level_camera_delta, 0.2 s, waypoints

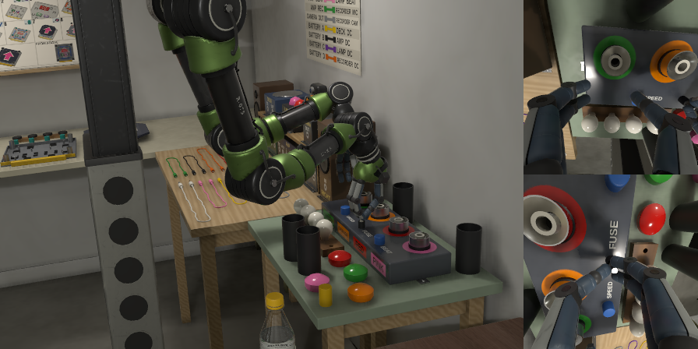R 226 619 1588, -18 98 -8, -90 -19 -40, 0, tips 0 -8 145, 12 8 147, -12 7 147. L 213 586 1759, 0 100 0, 24 0 -97, 57, tips 0 37 146, 12 -36 146, -12 -36 147. Base. Camera 713, -2 30 95, 100 6 0

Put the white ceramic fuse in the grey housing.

R500501500500500500517t500487500i500512500m500513500 L500500500500500500501t500500500i500500500m500500500 B500500500
